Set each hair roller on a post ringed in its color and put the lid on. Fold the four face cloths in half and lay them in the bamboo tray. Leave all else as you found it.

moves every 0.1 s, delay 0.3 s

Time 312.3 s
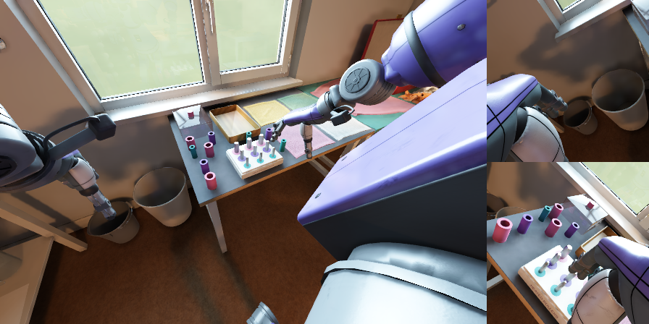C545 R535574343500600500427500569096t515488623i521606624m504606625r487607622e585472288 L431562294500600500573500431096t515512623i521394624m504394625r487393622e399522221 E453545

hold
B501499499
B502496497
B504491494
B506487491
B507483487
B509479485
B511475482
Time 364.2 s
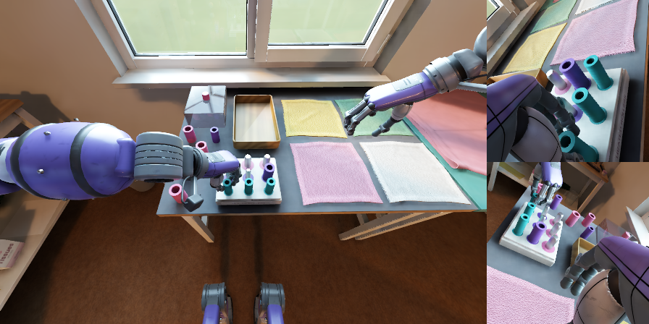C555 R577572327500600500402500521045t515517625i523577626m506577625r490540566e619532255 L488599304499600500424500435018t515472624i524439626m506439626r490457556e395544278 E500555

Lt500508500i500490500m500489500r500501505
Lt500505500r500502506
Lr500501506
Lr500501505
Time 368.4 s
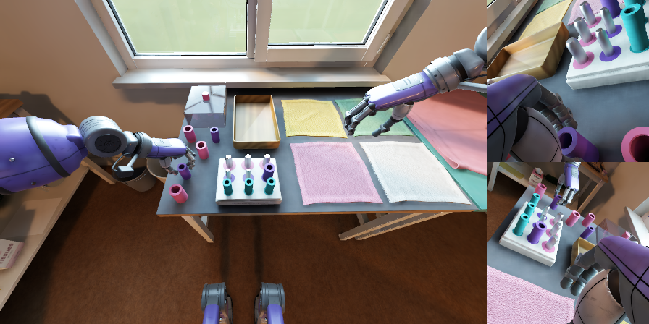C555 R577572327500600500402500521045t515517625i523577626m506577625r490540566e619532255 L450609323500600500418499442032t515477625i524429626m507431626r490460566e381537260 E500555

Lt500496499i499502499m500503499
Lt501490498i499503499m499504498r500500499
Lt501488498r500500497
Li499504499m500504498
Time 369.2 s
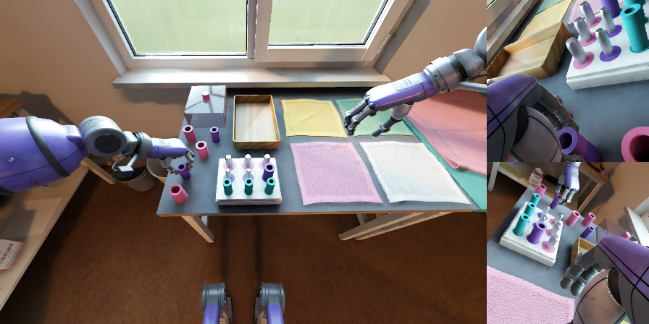C555 R577572327500600500402500521045t515517625i523577626m506577625r490540566e619532255 L450609323500600499418499442024t515474625i524435626m506435626r490460563e381537260 E500555

L500498500
L500494500
L500487500r500499498
L500479500
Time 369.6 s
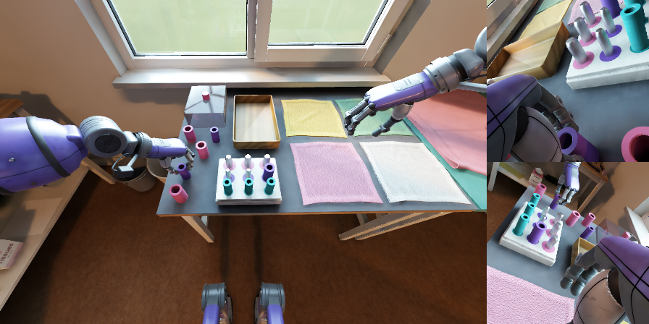C555 R577572327500600500402500521045t515517625i523577626m506577625r490540566e619532255 L450609323500600499418499442024t515474625i524435626m507435626r490460559e381537260 E500555

L500471500
L500465500r500498499
L502461500
L506458499
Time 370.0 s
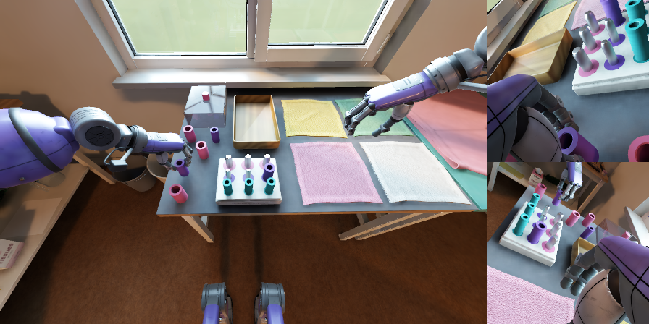C555 R577572327500600500402500521045t515517625i523577626m506577625r490540566e619532255 L450602323500600500418499442024t515474625i524435626m507435626r490459557e380535259 E500555

L516466497500499500500
L530478496500497500500e507494516
L540490495499496500500e512497525
L544497495499496500500t501490497i500505498e515499529
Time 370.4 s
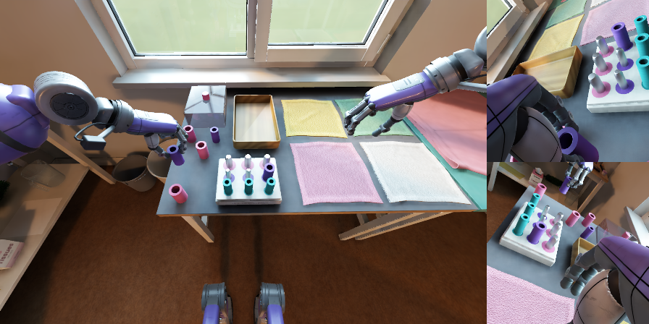C555 R577572327500600500402500521045t515517625i523577626m506577625r490540566e619532255 L452584322500600500418500442024t515474625i524435626m507435626r490457556e379531257 E500555

L545500494500496500500t501489497i499506498m500505498e518504530
L544499494500497499500t501488497m499506498e521504530
L543500494500497499500
L543500494500496500500t501490498i499505499m500505499
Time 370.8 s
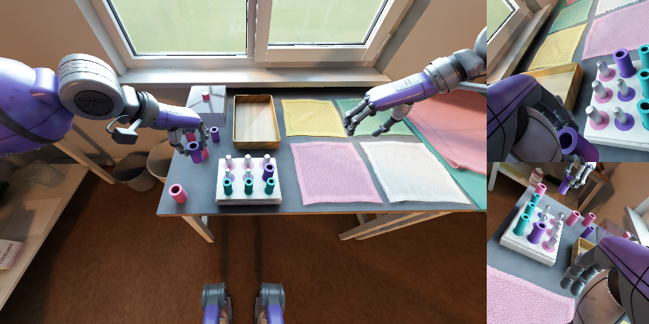C555 R577572326500600500402500521045t515517625i523577626m506577625r490540566e619532255 L467580320500600499421499438024t515474624i524435626m507435626r490457556e384529267 E500555

L543500494500496500500t500491499i500504499m500504499
L541500494501496499500
L535502495501497499500t500491498i499505499
L526507496500498500500
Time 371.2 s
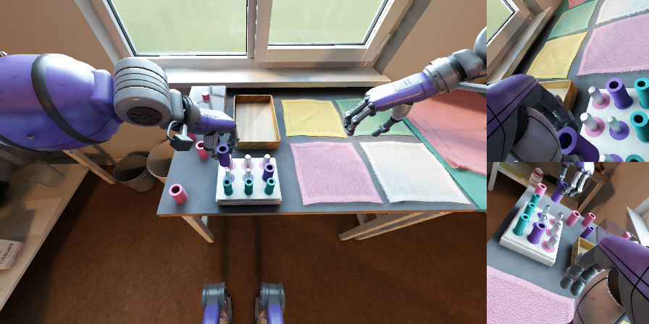C555 R577572327500600500402500521045t515517625i523577626m506577625r490540566e619532255 L486581318500600499425499434024t515474624i524435625m506435626r490457556e396532281 E500555

L515511498e515505509
L505511499e506502503
L501507500e500503500
L500504500
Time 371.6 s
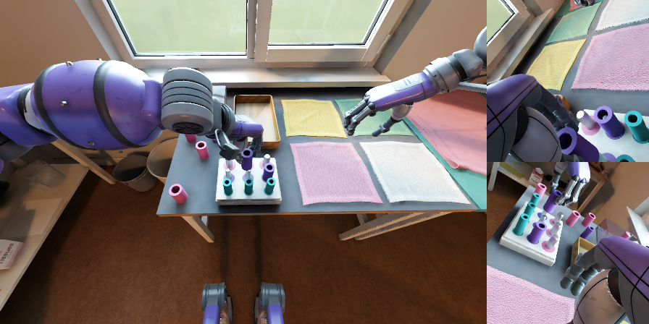C555 R577572327500600500402500521045t515517625i523577626m506577625r490540566e619532255 L503583315500600499428500430024t514474625i524435626m506435626r490457556e408535291 E500555

L500501500
hold
hold
L500502500
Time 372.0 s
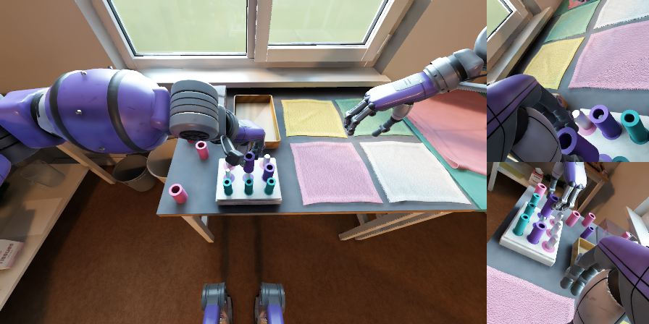C555 R577572327500600500402500521045t515517625i523577626m506577625r490540566e619532255 L503585315500600499428500430024t514474624i524435626m506435626r490457556e410536292 E500555

L500505500501500500500
L500507500
L500508500
L500508500
L500509500
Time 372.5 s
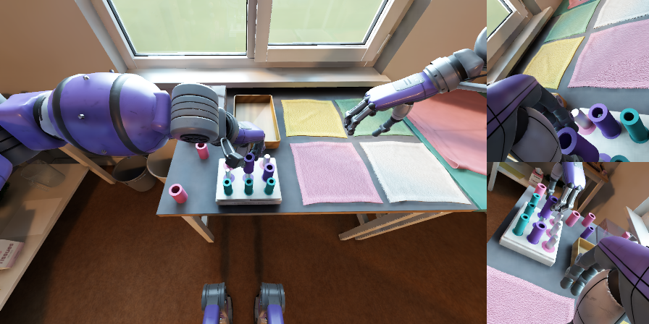C555 R577572327500600500402500521045t515517625i523577626m506577625r490540566e619532255 L503587315500600500428500430024t514474624i524435626m506435626r490457556e410537292 E500555

L500511500
L500514500
L500515500
L500514500
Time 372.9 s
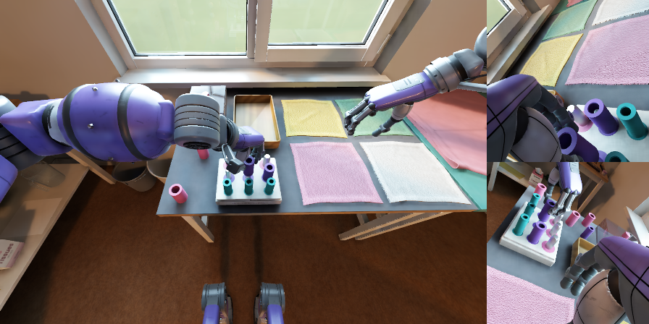C555 R577572327500600500402500521045t515517625i523577626m506577625r490540566e619532255 L503591315500600500428500430024t514474624i524435626m506435626r490457556e410539291 E500555

L500513500
L500511500
L500506500
hold
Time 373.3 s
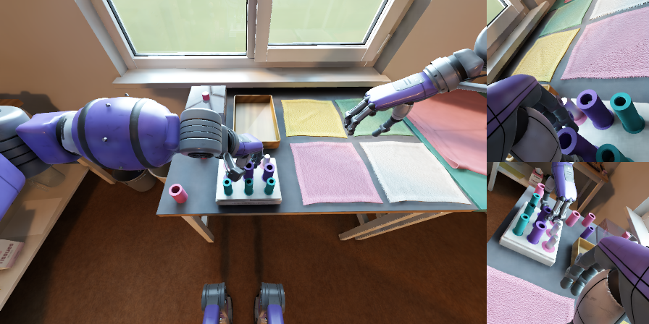C555 R577572327500600500402500521045t515517625i523577626m506577625r490540566e619532255 L503597315500600500428500430024t514474624i524435626m506435626r490457556e410543290 E500555

hold
Lt501493499i500504499m500504499
Lt500498500i500501500m500501500
Lt500501500i500499500m500499500
Lt500501500i500498500
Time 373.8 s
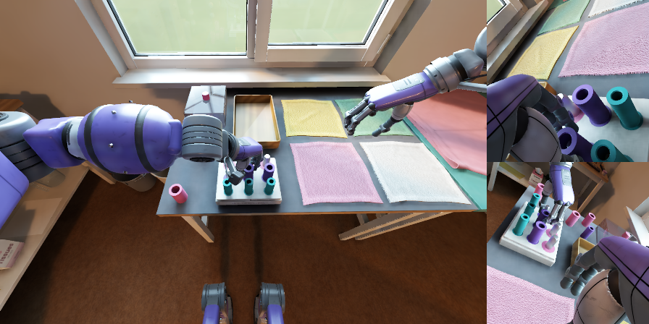C555 R577572327500600500402500521045t515517625i523577626m506577625r490540566e619532255 L503599315500600500428500430024t514474624i524435626m506435626r490457556e410545290 E500555

Lt500502500i500498500m500498500
Lt500502500i500497500m500497500
Lt500505500i500494500m500493500r500501501
Lt501508499i500491499m500490499r500501505
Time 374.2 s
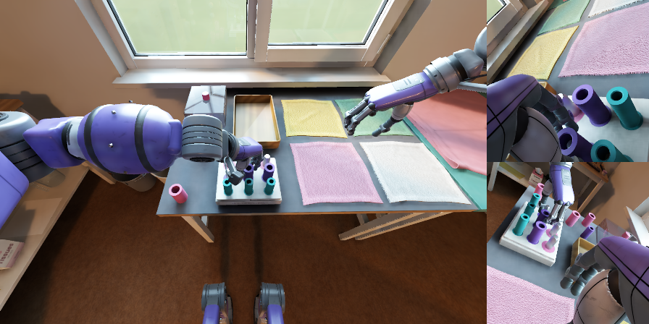C555 R577572327500600500402500521045t515517625i523577626m506577625r490540566e619532255 L503599315500600500428500430027t514476625i524433626m506434626r490457556e410545290 E500555

Lt501506499m500493499r500501505
Lt501503500i500496500r500501505
Lr500501505
Lr500501504
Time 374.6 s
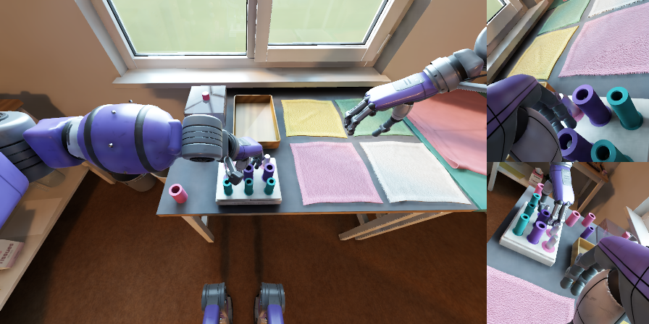C555 R577572327500600500402500521045t515517625i523577626m506577625r490540566e619532255 L503599315500600500428500430042t514482624i524425625m506425626r490458559e410545290 E500555

hold
hold
L500495499t500502500i500497500m500497500r500500501
L500489500e500491502
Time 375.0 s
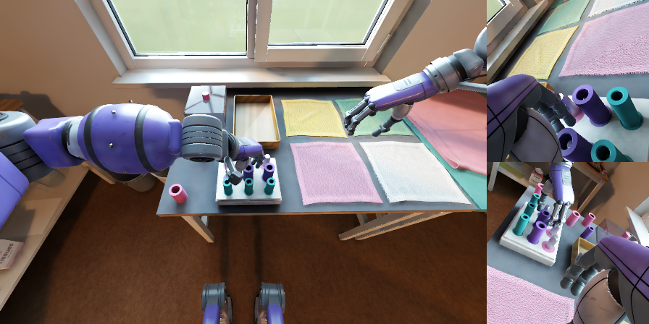C555 R577572327500600500402500521045t515517625i523577626m506577625r490540566e619532255 L503599315500600500428500430046t515484625i524423626m506423625r490459565e410545290 E500555

L500481501t500502500e498486503
L498474503500501500500e498483503
L491475513500504500500e492481499
L484479525500508500500
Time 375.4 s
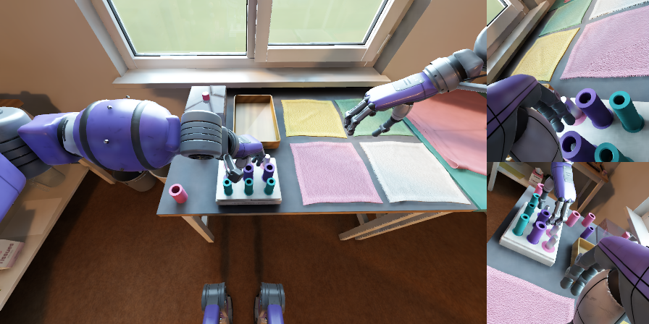C555 R577572327500600500402500521045t515517625i523577626m506577625r490540566e619532255 L503597315500600500428500430049t515485625i524421626m506421625r490459566e410544290 E500555

L478487535500511500500
L475496538500512500500
L474499541500513500500
L474500541500513500500
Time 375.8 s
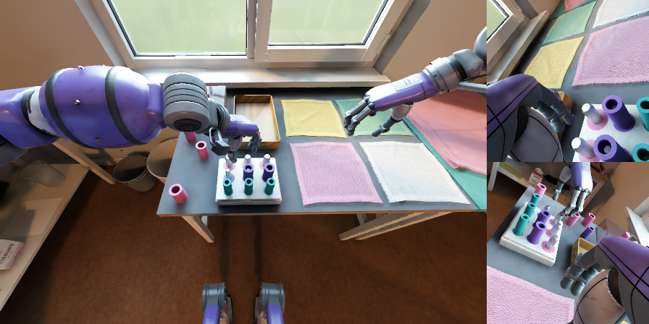C555 R577572327500600500402500521045t515517625i523577626m506577625r490540566e619532255 L498586323500600500423500437051t515486625i524420626m506420625r490459566e407535290 E500555

L473500541500514500500
L474501540500514500500
L475500540501513500500
L475501540501513501500
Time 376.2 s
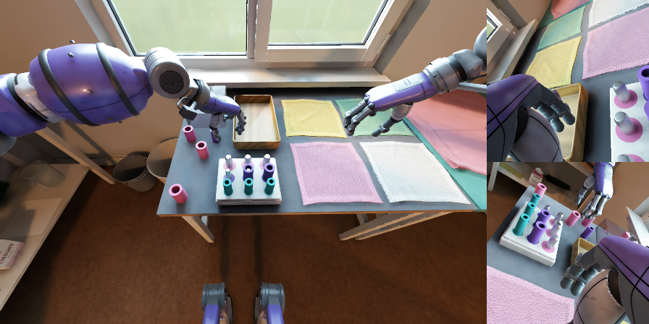C555 R577572327500600500402500521045t515517625i523577626m506577625r490540566e619532255 L487585341500600500412500453051t515486625i524420626m506420625r490459566e404533288 E500555

L477508535501512501500
L481516530500510501500
L488522518500505501500
L495525506501502500500e508509502
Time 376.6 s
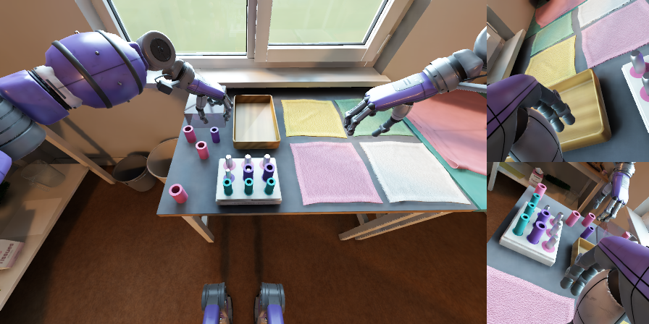C555 R577572327500600500402500521045t515517625i523577626m506577625r490540566e619532255 L477585356500600500405500469051t515486625i524420626m506420625r490459566e410536292 E500555

L498527501e503509500
L499526500
L500526500
L500522501
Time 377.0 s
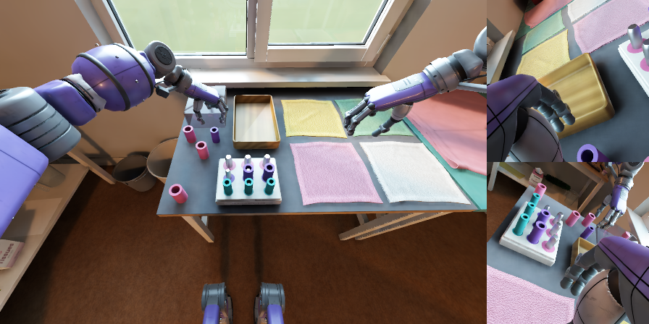C555 R577572327500600500402500521045t515517625i523577626m506577625r490540566e619532255 L472596364501600500402501479051t515486625i524420626m506420625r490459566e418540296 E500555

L500519500
L500513500
L500507500
hold
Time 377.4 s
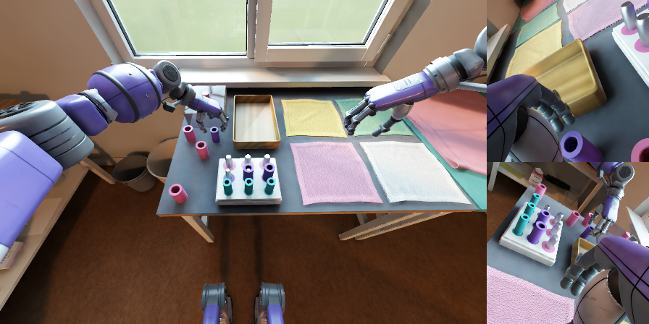C555 R577572327500600500402500521045t515517625i523577626m506577625r490540566e619532255 L472605364500600500402500479051t515486625i524420626m506420625r490459566e421545295 E500555

hold
Lt500496500i500503500m500503500
Lt500494500i500505500m500505500
Li500505500m500505500
Lt500495500i500506500m500505500
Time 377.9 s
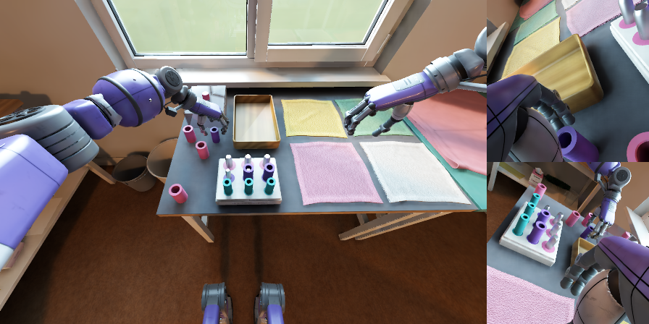C555 R577572327500600500402500521045t515517625i523577626m506577625r490540566e619532255 L472609364500600500402500479051t515486625i524420626m506420625r490459566e422547295 E500555

Lt500496500i500506500m500505500
Lt500496500i500506500m500505500
Lt500496500i500506500m500505500
Lt500495500i500506500m500505500
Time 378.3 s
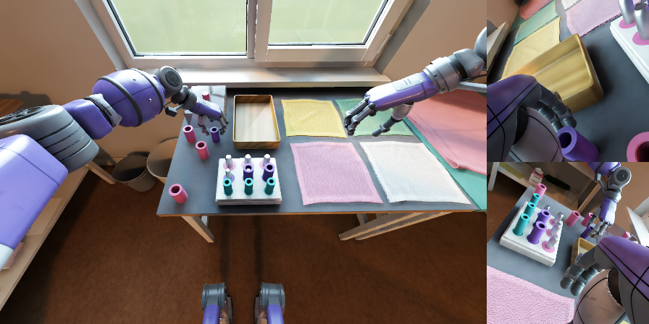C555 R577572327500600500402500521045t515517625i523577626m506577625r490540566e619532255 L472609364500600500402500479037t515479625i524427626m506427625r490459566e422547295 E500555

Lt500495500i500506500m500505500
Lt500499500i500501500m500505500
Lt500498499i499503499m500501499
Lt500493498i499504499m500501499r500500499
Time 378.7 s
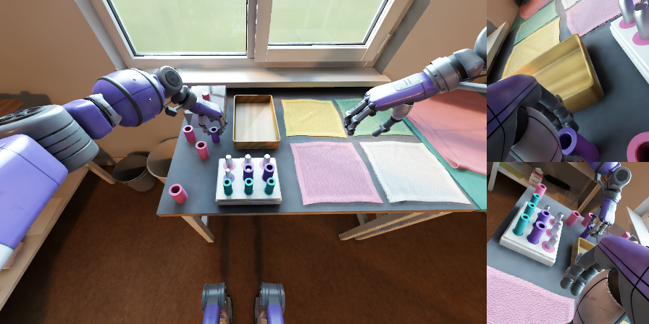C555 R577572327500600500402500521045t515517625i523577626m506577625r490540566e619532255 L472609364500600500402500479027t515475625i524434626m506433625r490459566e422547295 E500555

Lt501487497i499506498m500503498r500500497
hold
Li499507498m500504498r500500497
Lr500500497
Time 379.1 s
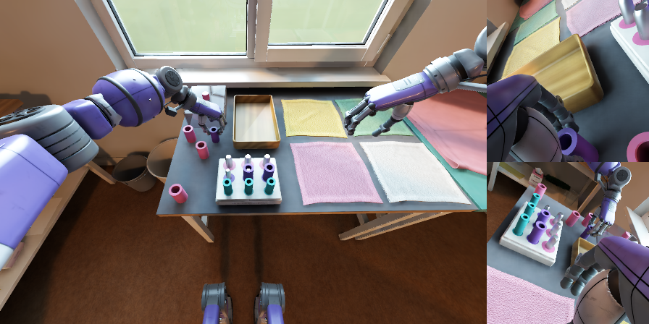C555 R577572327500600500402500521045t515517625i523577626m506577625r490540566e619532255 L472609364500600500402500479025t515474624i524435626m506434625r490459566e422547295 E500555

Lr500500497
Lt501488497m500504499r500500497
Lr500500497
L500499500m500505499
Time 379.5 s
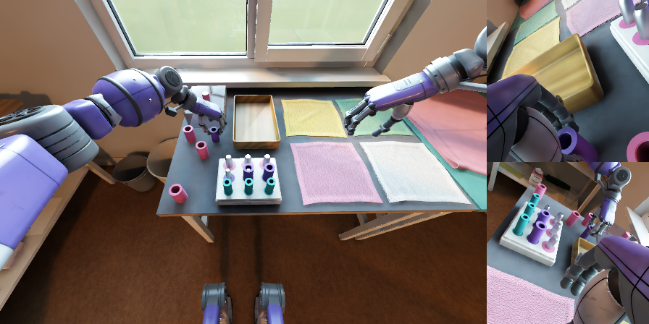C555 R577572327500600500402500521045t515517625i523577626m506577625r490540566e619532255 L472609364500600500402500479024t515474624i524435625m506435624r490459561e422547295 E500555

L500495500t502488497r500499498
L500489500
L500480500
L500471500r499499499
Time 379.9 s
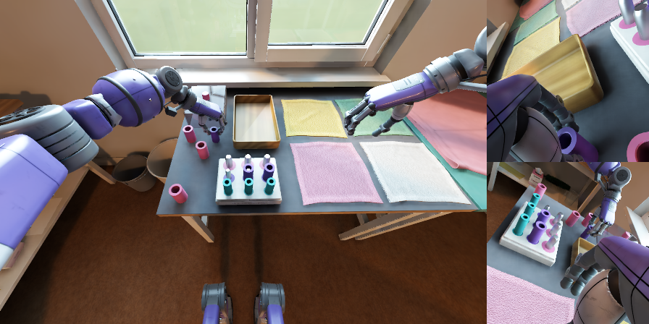C555 R577572327500600500402500521045t515517625i523577626m506577625r490540566e619532255 L472609364500600500402500479023t515473624i524435626m506434625r490459558e422547295 E500555

L500463500
L501458499e492477501
L503458491499497500500
L506463481499493500500
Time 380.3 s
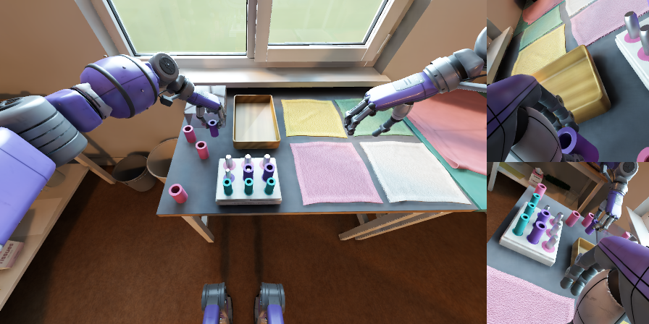C555 R577572327500600500402500521045t515517625i523577626m506577625r490540566e619532255 L472598364500600500402500479023t515473624i524435626m506435625r490458557e419543295 E500555

L510477469499489501500
L513492460499487500500
L516498454499486499500e471491480
L516500454498486499500
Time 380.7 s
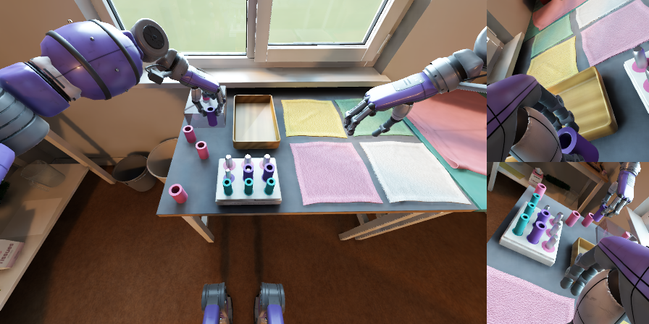C555 R577572327500600500402500521045t515517625i523577626m506577625r490540566e619532255 L473583360500600500404500473023t515473624i524435626m506435625r489458556e412534293 E500555

L516500453498485500500
L516500454498485500500
L516500455498485499500
L515500458498486499500
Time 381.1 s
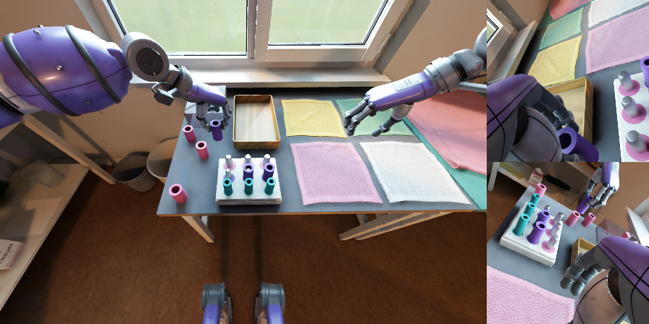C555 R577572327500600500402500521045t515517625i523577626m506577625r490540566e619532255 L480580341500600499411499454023t515473624i524435626m506435625r489458556e400530286 E500555

L512505465499489500500
L509510474499492500500e501504501
L505512487
L501511496499499500500
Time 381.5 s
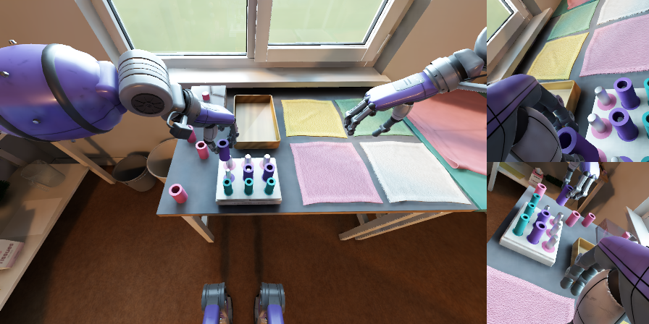C555 R577572327500600500402500521045t515517625i523577626m506577625r490540566e619532255 L486580322501600498423499436023t515473624i524435626m506435625r489458556e396529282 E500555

L500507500
hold
hold
hold
